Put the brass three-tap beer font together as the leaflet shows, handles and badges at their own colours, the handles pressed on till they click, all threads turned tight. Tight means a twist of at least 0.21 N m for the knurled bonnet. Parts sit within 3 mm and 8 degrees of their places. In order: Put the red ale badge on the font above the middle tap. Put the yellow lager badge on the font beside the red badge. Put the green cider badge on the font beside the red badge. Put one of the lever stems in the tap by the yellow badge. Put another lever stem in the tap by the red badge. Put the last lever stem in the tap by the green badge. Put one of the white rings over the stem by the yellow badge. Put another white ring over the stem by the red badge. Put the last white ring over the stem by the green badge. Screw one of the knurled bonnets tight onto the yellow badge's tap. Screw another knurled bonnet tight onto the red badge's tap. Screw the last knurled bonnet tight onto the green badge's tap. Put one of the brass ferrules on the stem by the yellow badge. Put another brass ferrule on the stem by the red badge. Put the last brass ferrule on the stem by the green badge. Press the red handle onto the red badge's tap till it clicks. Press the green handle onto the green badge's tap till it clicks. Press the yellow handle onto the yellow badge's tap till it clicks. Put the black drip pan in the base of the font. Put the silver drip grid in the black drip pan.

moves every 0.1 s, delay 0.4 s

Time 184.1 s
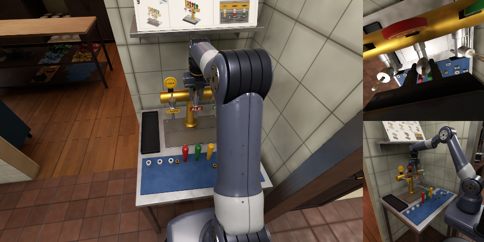C548 R513629398500600500599500514032e525548317 E492547

R501502497
R502502497
R502502498
R502500501
R502498501
R501498502
R500498502
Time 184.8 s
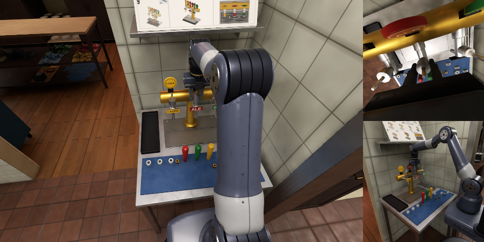C548 R513629397500600500599500514032e525547317 E492547

R499498502
R499498501
R499498500
R499498499
R500498499
R501498500
hold
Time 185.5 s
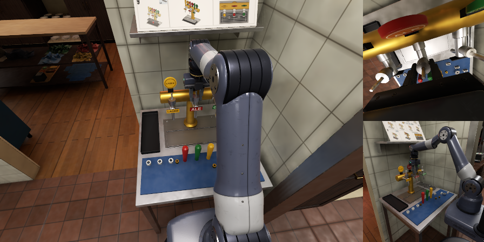C548 R513630397500600500599500514032e525548317 E492547

R500499500
R500500500
R500501500
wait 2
R500501500500515500500
R500501500500532500500
R500501500501543500500
R500501500501549500500
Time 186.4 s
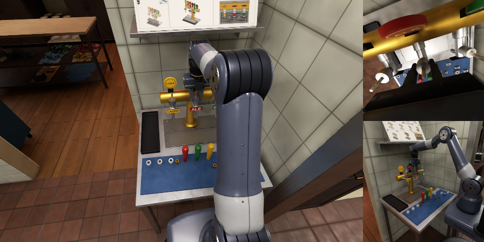C548 R513630397500600500599500514032e525548317 E492547

R500501500500552500500
R501501500500553500500
R501501500501553500500
R501501500501552500500
R501501500501552500500
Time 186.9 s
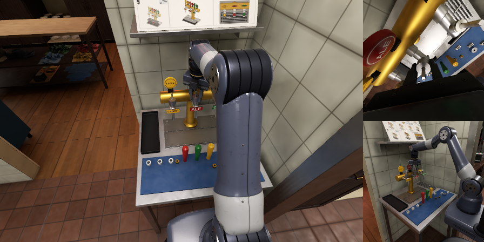C548 R513630397500600500586500449032e525548317 E492547

R501501500501552500500
R501501500501553500500
R501501500501553500500
R501501500501552500500
R501501500501552500500
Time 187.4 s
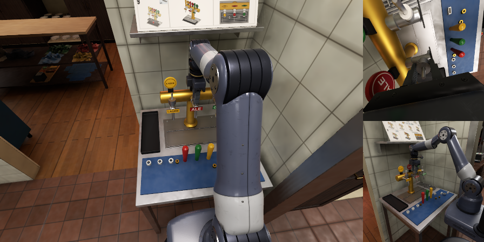C548 R513630397500600500507500400032e525548317 E492547

R501501500501547500500
R501501500501539500500
R501501500501522500500
hold
R501501500500502499500
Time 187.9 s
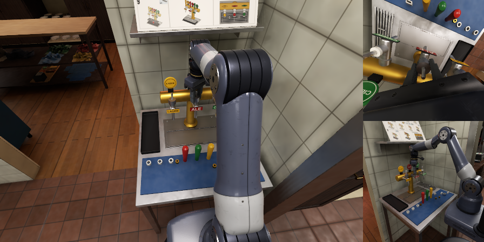C548 R513630397500600499422499437032e525548318 E492547

hold
hold
R501499500500500500500
hold
hold
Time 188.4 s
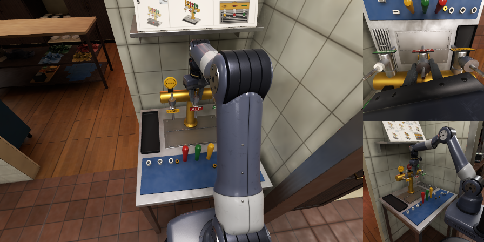C548 R513630398500600499408500460032e525548318 E492547

hold
R501499499
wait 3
R501499499500500500510
R501499499500500500509
hold
hold
R500500499
R500500500501490500500
R500501500501475500500
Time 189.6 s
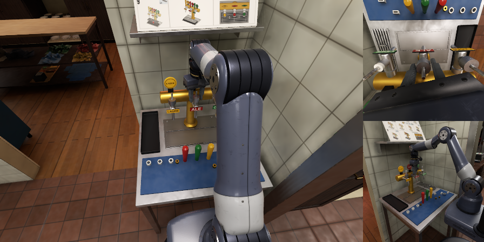C548 R513630397500600499408499460041e525548317 E492547

R500501499500462500500
R501500499500452500500
R501499499500448500500
R501499499500446500500
R500499499500446500500
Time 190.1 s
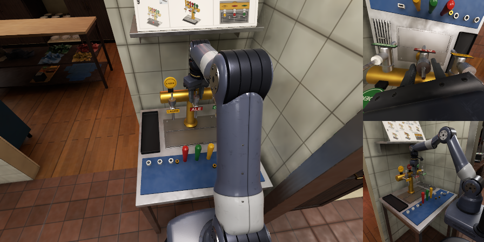C548 R513630398500600500421500439041e525548317 E492547

R500499499500447500500
R501499499500447500500
R501500499500446500500
R501500499500446500500
R500499499500447500500
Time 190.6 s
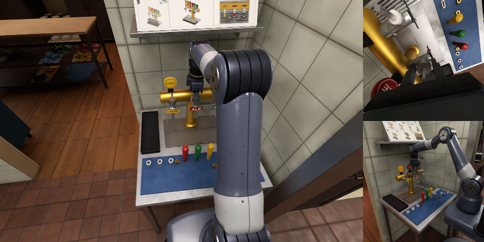C548 R513630398500600500506500400041e525548317 E492547

R500499499500447500500
R500499499500446500500
R501499499500447500500
R501499499500447500500
R501499499500446500500
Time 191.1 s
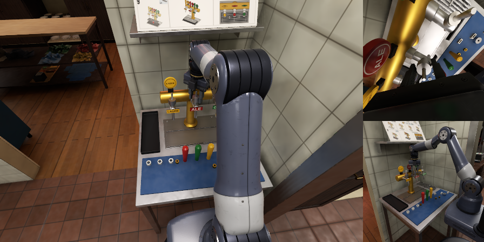C548 R513630398500600500587500451041e525548317 E492547

R501500499500446500500
R501500499500447500500
R500499499500447500500
R500499499500447500500
R500499499500446500500
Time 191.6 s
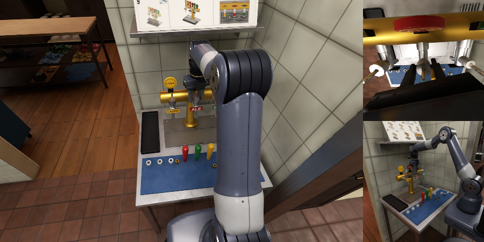C548 R513630398500600500589500546041e525548317 E492547

R501499499500446500500
R501499499500446500500
R501500499500447500500
R500500499501446500500
R500499499501447500500
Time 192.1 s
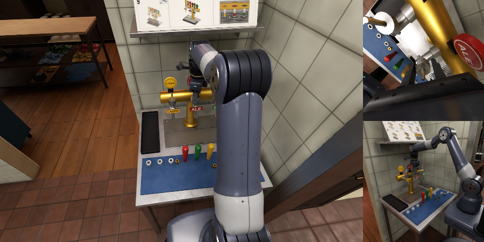C548 R513630398500600500509500600041e525548317 E492547

R501499499500446500500
R501499499500450500500
R501499499500457500500
R500499499500471500500
R500500499500487500500
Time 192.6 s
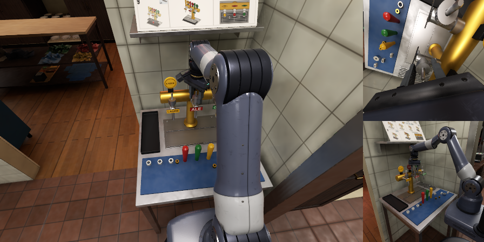C548 R513630397500600500421500562041e525548317 E492547

hold
R501499499500500500487
hold
hold
hold
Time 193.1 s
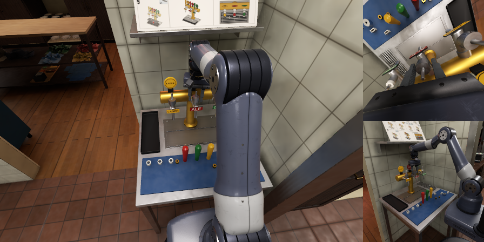C548 R513631397500600500401500512041e525548317 E492547

hold
R500499499500500500495
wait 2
R500499499501516500500
R500499499501533500500
R500499499500544500500
R500499499500550500500
R500499499500552500500
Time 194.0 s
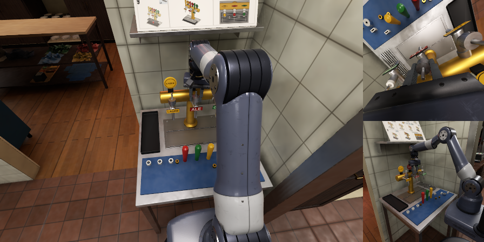C548 R513630397500600500401500512032e525548317 E492547

R500499499500553500500
R500499500500554500500
R500499500500554500500
R500499500501554500500
R500499500501554500500
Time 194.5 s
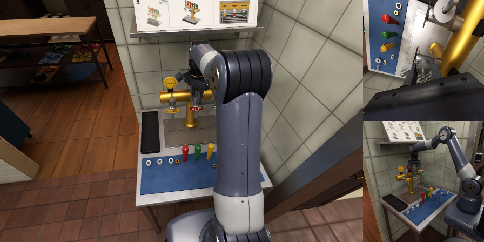C548 R513631397500600500439500579032e525548317 E492547

R500499500501555500500
R500499500501554500500
R500499500501554500500
R500499501501554500500
R500499501501555500500
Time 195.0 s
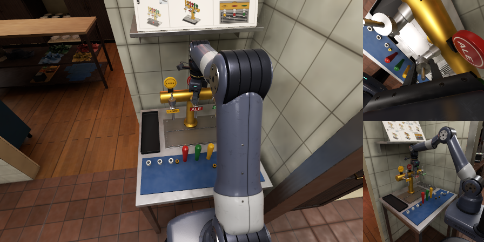C548 R513631397500600500534500594032e525548317 E492547

R500499501501554500500
R500499501501553500500
R500499501501553500500
R501499501501554500500
R501499501501554500500
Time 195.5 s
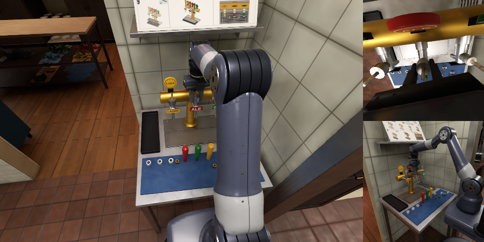C548 R513631397500600499598500521032e525548318 E492547

R501499501501555500500
R501499501501554500500
R501499500500554499500
R501499500500554499500
R501499500501553500500
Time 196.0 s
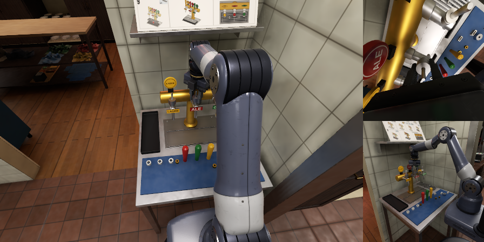C548 R513631397500600500572500430032e525548317 E492547

R501499500501554500500
R501499500500554500500
R501499500500553500500
R501499500501547500500
R501499500500539500500
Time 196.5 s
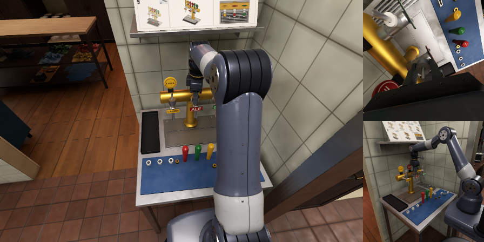C548 R513631397500600500480500402032e525548317 E492547

R501499499500523500500
hold
hold
hold
hold
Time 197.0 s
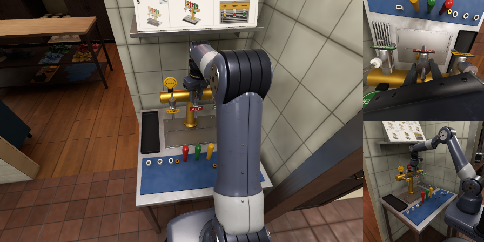C548 R513631397500600500411500455032e525548318 E492547

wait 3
R501499498500500500510
R501499498500500500509
hold
hold
R500499500501492500500
R500499500501477500500
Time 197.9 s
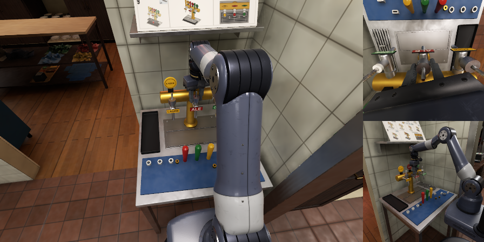C548 R513631397500600500408500461040e525548317 E492547

R500499499500462500500
R501499499500453500500
R501499499500448500500
R501499499500447500500
R500500499500447500500
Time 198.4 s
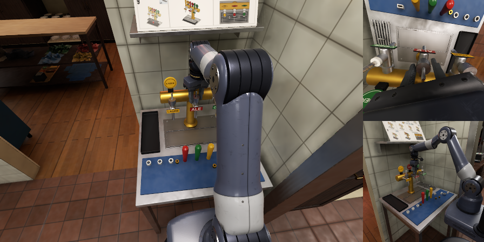C548 R513631397500600500424500435041e525548317 E492547

R500500499500446500500
R500499499500447500500
R501499499500447500500
R501499499500446500500
R501499499500446500500
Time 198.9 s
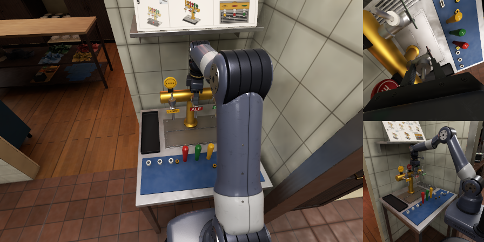C548 R513631397500600500503500400041e525548317 E492547

R500499499500446500500
R500499499500446500500
R501500499500446500500
R501500499500447500500
R501499499500446500500
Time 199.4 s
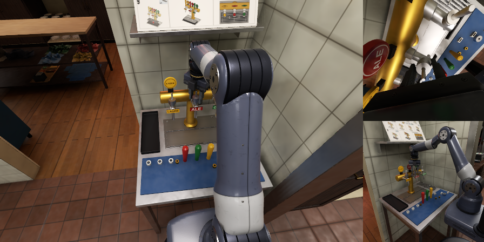C548 R513631397500600500586500448041e525548317 E492547

R500499499500446500500
R500499499500447500500
R501499499500447500500
R501499499500446500500
R501500499500446500500
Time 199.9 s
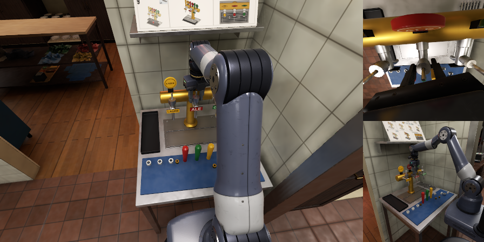C548 R513631397500600500589500545041e525548317 E492547

R500500499500447500500
R500499499501446500500
R501499499501446500500
R501499499500447500500
R501499499500447500500
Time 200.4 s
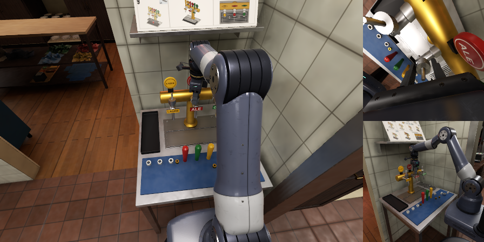C548 R513631397500600499511501599041e525548317 E492547

R500499499500447500500
R500499499500450500500
R500500499500455500500
R501499499500469500500
R501499499500486500500
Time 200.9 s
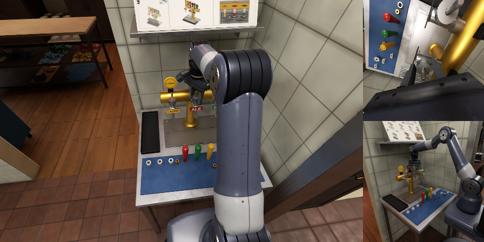C548 R513631397500600500423500563041e525548317 E492547

hold
hold
R501499499501500500487
hold
hold
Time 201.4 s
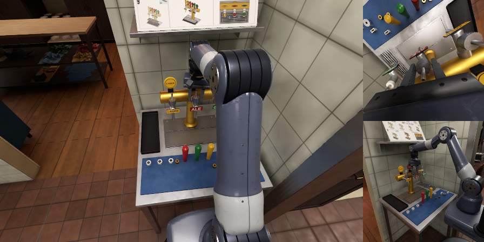C548 R513631397500600500401500512041e525548317 E492547

hold
hold
R500499499500500500495
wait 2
R500499499500516500500
R501500499500533500500
R501500499500544500500
R501500499500550500500
